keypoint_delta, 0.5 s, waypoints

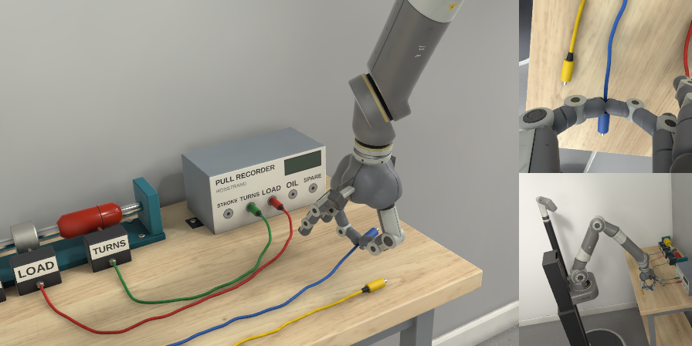R 144 571 923, -8 99 11, -70 -13 70, 0, tips 0 -12 157, 30 99 175, 0 10 159, -30 98 175. Camera 624, -2 42 91, 100 5 0

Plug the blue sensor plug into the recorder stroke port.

R430481513475489556465484536t500514491i500501498m500477485r500502498
